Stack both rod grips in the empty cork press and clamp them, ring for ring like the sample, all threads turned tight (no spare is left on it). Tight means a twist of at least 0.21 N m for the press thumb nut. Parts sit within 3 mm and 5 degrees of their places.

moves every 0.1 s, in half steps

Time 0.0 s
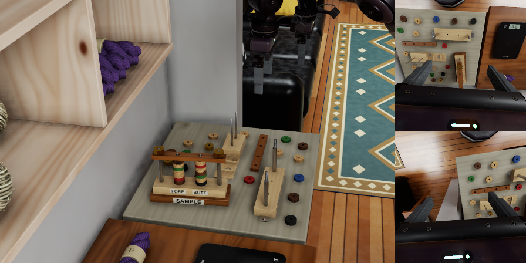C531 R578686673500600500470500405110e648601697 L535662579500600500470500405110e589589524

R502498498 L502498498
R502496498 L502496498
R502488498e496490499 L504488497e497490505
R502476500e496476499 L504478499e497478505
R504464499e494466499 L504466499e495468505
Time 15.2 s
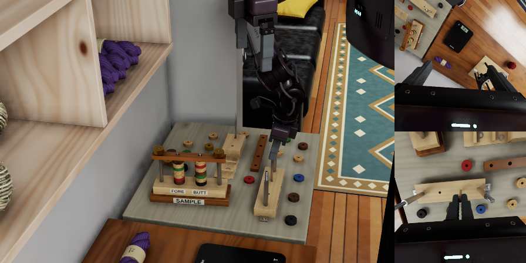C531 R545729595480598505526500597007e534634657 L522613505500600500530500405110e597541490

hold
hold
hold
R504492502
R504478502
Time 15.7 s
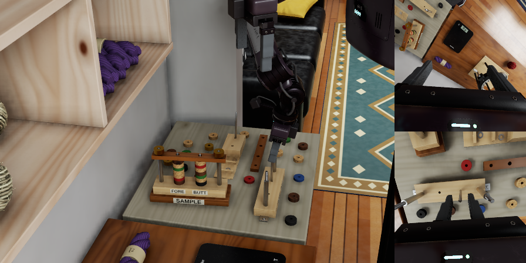C531 R545729596480598505526500597030e534634658 L522613505500600500530500405110e597541490

R492464514
R473456538
R454462563
R441480577499500497500
R434492583
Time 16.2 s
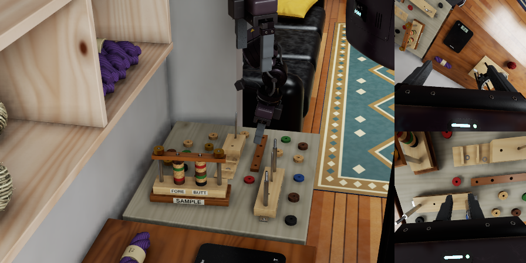C531 R534721610482598505526500597030e537624673 L522613505500600500530500405110e597541490

R430496581
R438496584
R449496589
R466496594501500498500
R485498600
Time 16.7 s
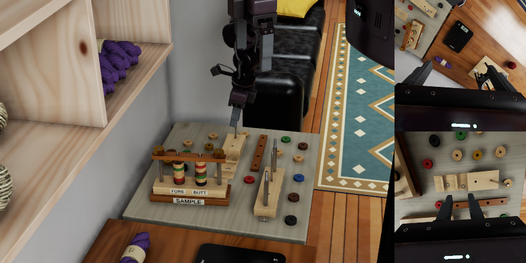C531 R519720634483598505526500597030e550613691 L522613505500600500530500405110e597541490

R502498603498498499500
R513498601
R518498584500500500500
R516498559 L503500497
R511500531
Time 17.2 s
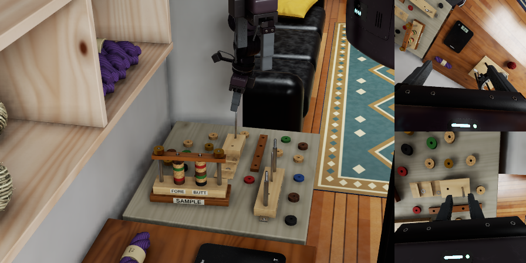C531 R522720657483598504525500597030e567604702 L522613505500600500530500405110e597541490

R504500511
hold
hold
hold
R504522500
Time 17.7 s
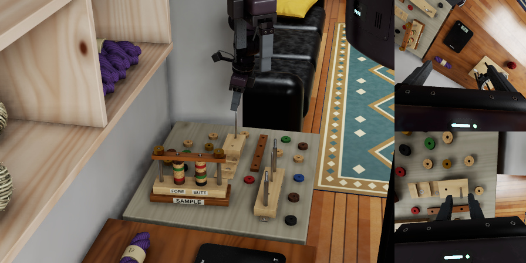C531 R522721657483598504525500597030e568603703 L522613505500600500530500405110e597541490

R505544498
R504546495
R503534497
R503518499
hold
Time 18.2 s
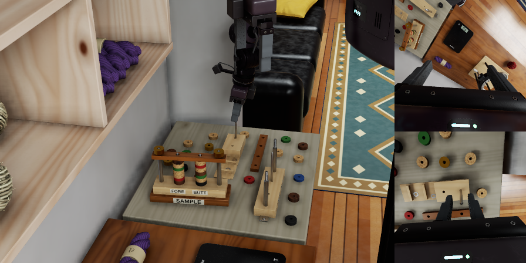C531 R522730657483598504526500597030e563608700 L521613505500600500530500405110e597541490

hold
hold
R503498499500500500470
hold
hold
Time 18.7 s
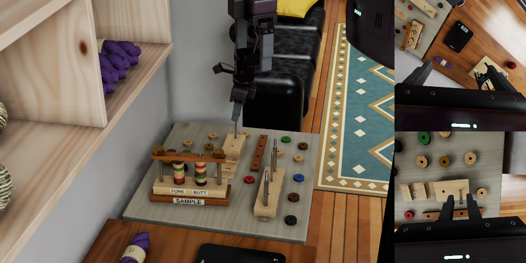C531 R522730657483598504526500597017e563608700 L522613505500600500530500405110e597541490

hold
hold
hold
R503492499
R503468499
R503444493
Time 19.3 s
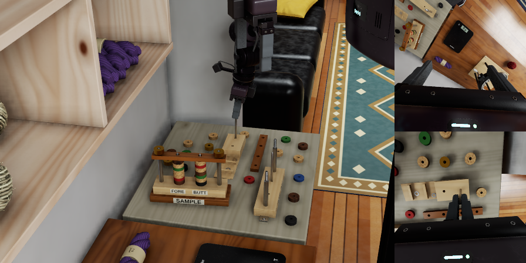C531 R522729657483599504525500597005e564606701 L522613505500600500530500405110e597541490

R506442466
R507452433
R503474408e442524468
R500494393
R498502388
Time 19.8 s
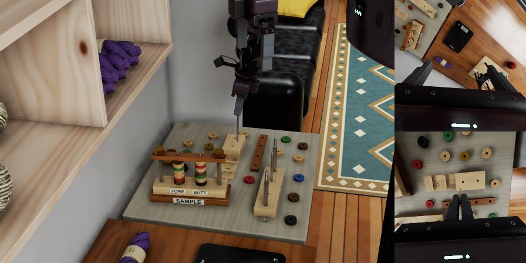C531 R523718639483598504525500597005e556609696 L522613505500600500530500405110e597541490

R502504388
R503504390
R505502391
R514500391e434534404
R524500393
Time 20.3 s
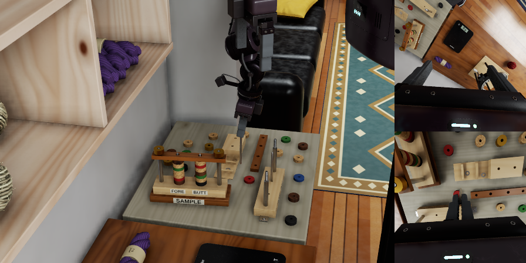C531 R524719609483599504525500597005e536621674 L522613505500600500530500405110e597540490

R541500400
R558502405e463526399
R569500416e461504392
R570498428e465488389
R557498448e476482409
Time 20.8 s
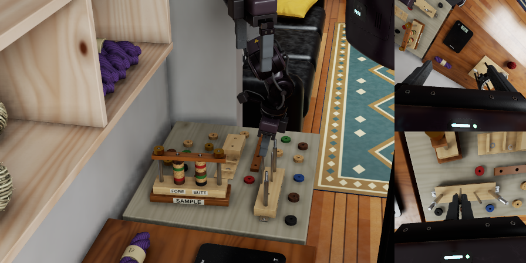C531 R538719584483598504525500597005e526625645 L522613505500600500530500405110e597541490

R540498467e486482435
R520498485e494490469
R506498496e497496492
Re500500500
hold
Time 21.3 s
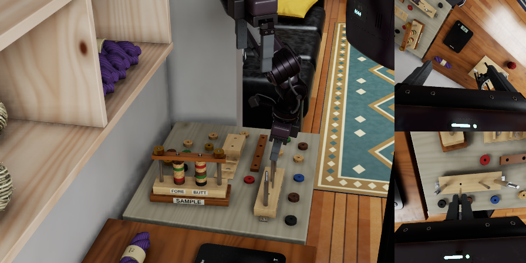C531 R544719579483598504525500597005e524622636 L522613505500600500530500405110e597541490

hold
hold
R504500502
R503500503
hold
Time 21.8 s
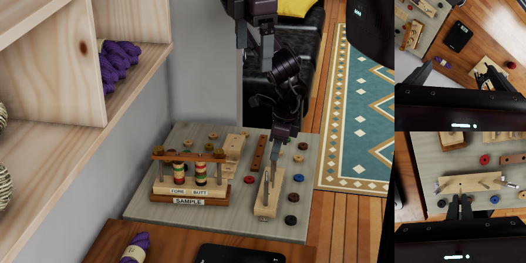C531 R544719580483598504525500597005e524622636 L522613505500600500530500405110e597540490

hold
hold
R489514504
R480526507
R487524505
R497514501498500499500
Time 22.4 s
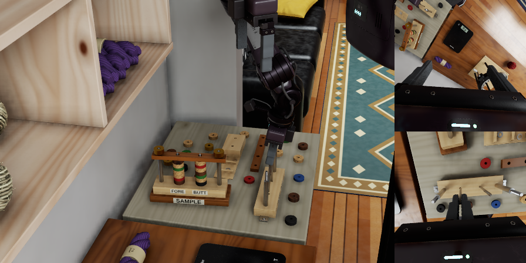C531 R541724580483599505526500597005e524624638 L522613505500600500530500405110e597541490

R502510501
R502508501
R502504501
hold
R502500501
hold
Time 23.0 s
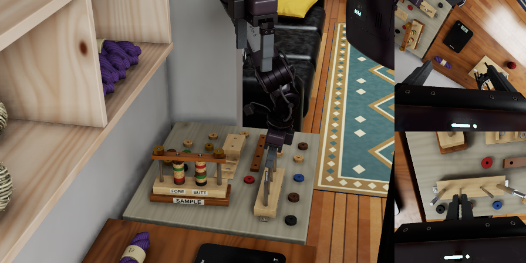C531 R541726580484599504525500597005e525625638 L522613505500600500530500405110e597540490

R502500501
R502510501
R502520501
R502520501
R502514501
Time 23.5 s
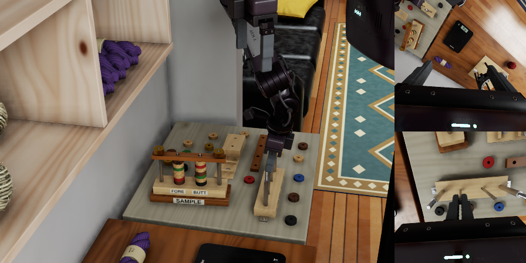C531 R541730580484599504525500597005e525626638 L522613505500600500530500405110e597541490

hold
hold
R502500501500500500540
R502500501500500500540
R502500501500500500540
R502500501500500500536
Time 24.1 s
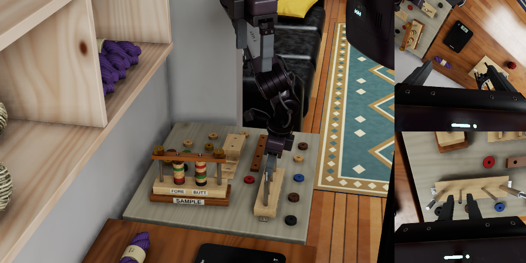C531 R541730580484599504525500597032e526627638 L522613505500600500530500405110e597541490

hold
hold
R502496501
R502484501
R506474501
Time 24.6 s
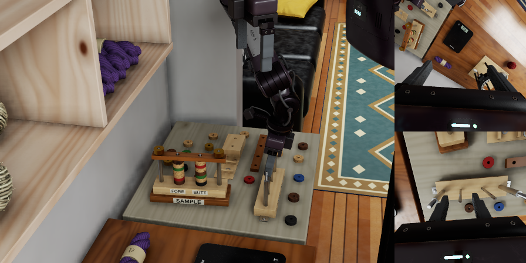C531 R541728580484599504526500597046e525626638 L522613505500600500530500405110e597540490

R532476487
R555488473501500503500
R552512459503500512500e514528412
R535536450508500523500e524528378
R518552442510500528500e540528367
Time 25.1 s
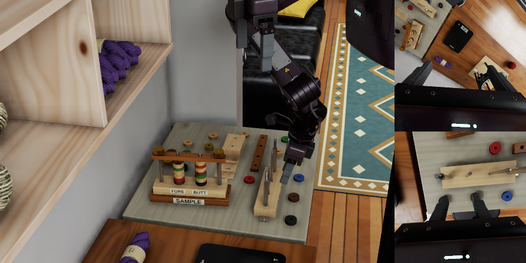C531 R550730572475597507526500597046e528631621 L522613505500600500530500405110e597541490

R510558441507500529500e558536381
R507556444506500527500e567548409
R508550451505498524500e571550430
R506538466503500519500e557536453
R502524479502500512500e539526475
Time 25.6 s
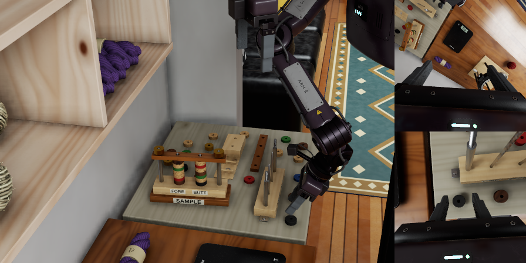C531 R552745557453587513526500597046e545642597 L522613504500600500530500405110e597540490

R501510492e518516493
R503502499499500502500
hold
hold
hold
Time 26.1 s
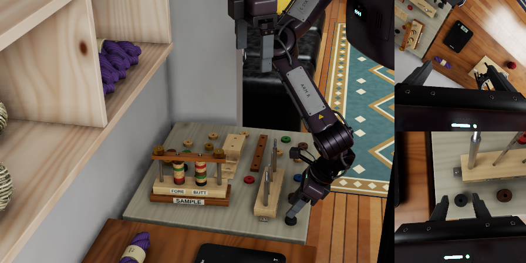C531 R553746556452587513526500597046e548644596 L522613505500600500530500405110e597541490

hold
R500498504
hold
hold
R501500503
hold
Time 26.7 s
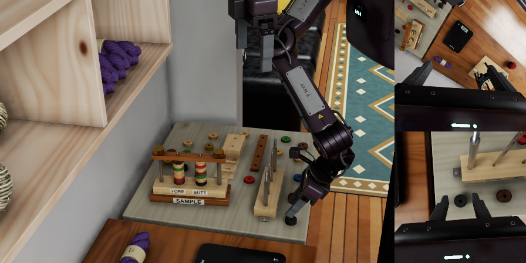C531 R552746557452587513526500597046e548644596 L522613505500600500530500405110e597541490

hold
R502520501e508512506
R500540500e517524512
R501540503e517524512
R501530503e512516507
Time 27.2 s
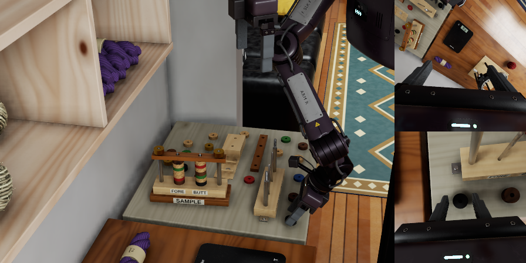C531 R552753556452587513526500597046e551648598 L522613505500600500530500405110e597540490

R501516503e505508504
hold
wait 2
R501498503500500500460
R501498503500500500460
R502498501500500500460
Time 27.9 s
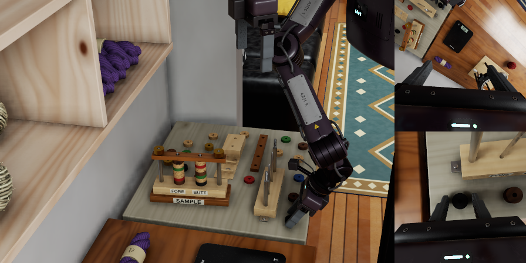C531 R552755556452587513526500597046e552649598 L522613505500600500530500405110e597541490

R502498501500500500461
hold
hold
R502496505
R502480516e487502520
R501462529e476504540
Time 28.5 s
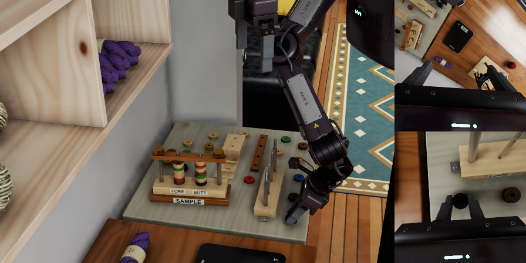C531 R553753557452587513525500597030e550650600 L522613504500600500530500405110e597541490

R499446548e467500551
R500434561e451466527
R498430571500498500500e437416479
R497432577502500501500e439392461
R497432584e452398471
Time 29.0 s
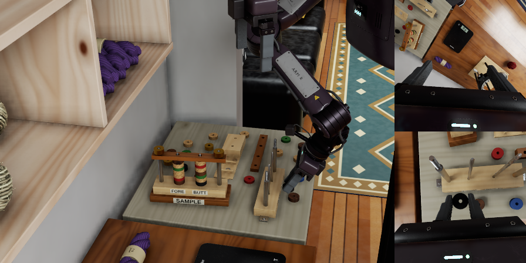C531 R552738571452587511524501597030e537636602 L522613505500600500530500405110e597541490

R498432582e461408483
R499434578e473412482
R499438574e484412476
R499454558e492426477
R501470539e499448482
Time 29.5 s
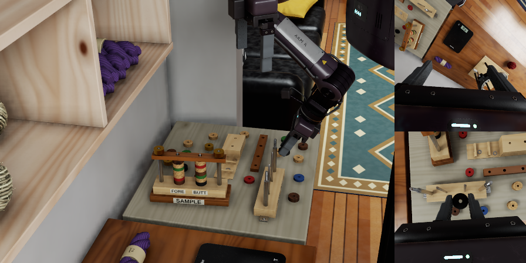C531 R551720592452587512525501597030e531613597 L522613505500600500530500405110e597541490

R503484519e499472491
hold
hold
hold
hold
hold
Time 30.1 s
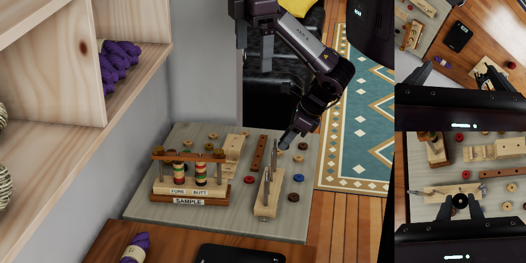C531 R551718594452587512525500597030e531610595 L522613505500600500530500405110e597541490

R487506505
R472512510
R467512512
R469512511
R482514507
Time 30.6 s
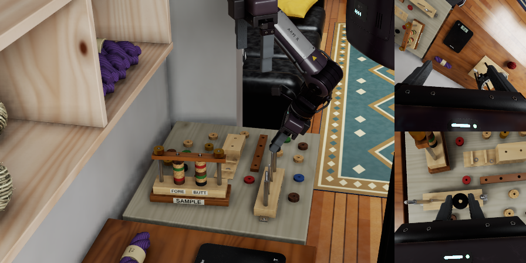C531 R544721596452587513525500597030e528608600 L522613505500600500530500405110e597541490

R494518504
R504530502e499528513
R504544500e498548525
R504560502e499564537
R501570503e504572545
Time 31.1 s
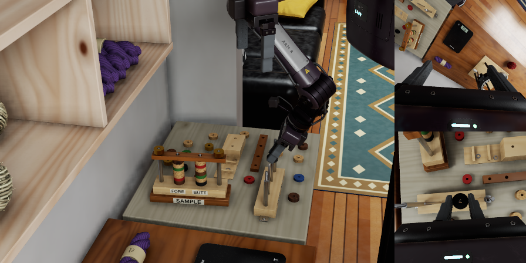C531 R544731596452587513525500597030e528618605 L522613504500600500530500405110e597541490

R501574503e508570547
R503570503e512562544
R504552502e510546537
R503532499e507528529
R502516501e504514517
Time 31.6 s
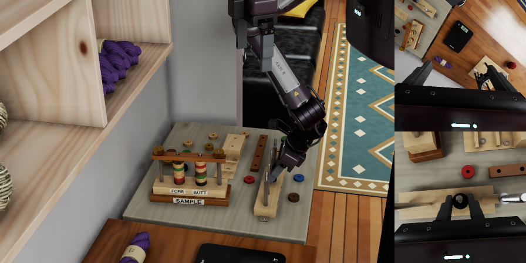C531 R544748596452587513525500597030e531634616 L522613505500600500530500405110e597540490

hold
hold
hold
R502500501500500500516
hold
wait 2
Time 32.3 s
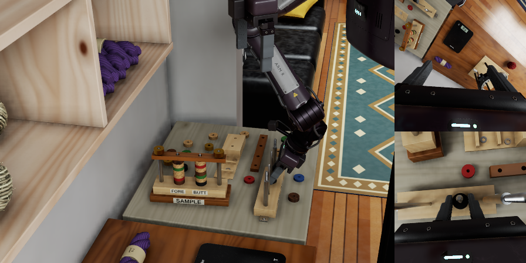C531 R543748596452587513525500597030e531634616 L522613505500600500530500405110e597541490

hold
hold
R507496499
R525490493e506514507
R545486482
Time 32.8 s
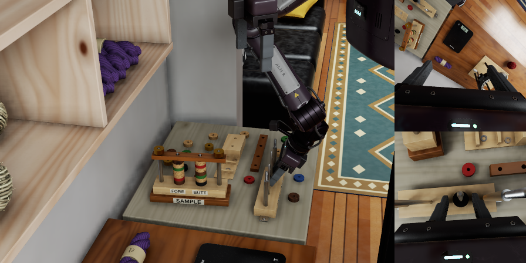C531 R545747595452587513525500597046e532636617 L522613505500600500530500405110e597541490

R558486462
R562490442
R547496446
R528500460
R513502480
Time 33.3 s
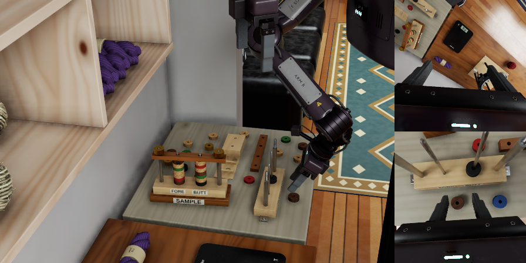C531 R558746584452587513525500597046e541644608 L522613505500600500530500405110e597541490

hold
hold
hold
R500520500
R499540497
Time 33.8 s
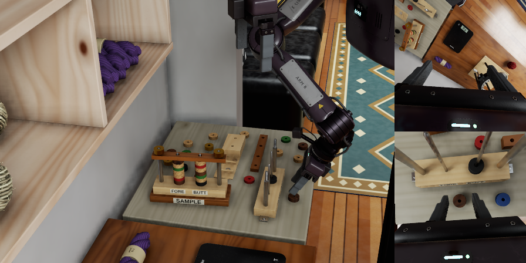C531 R558748582452587513525500597046e542645608 L522613505500600500530500405110e597541490

R501540498
R500528500497500501500
R501514503
hold
Re499502506
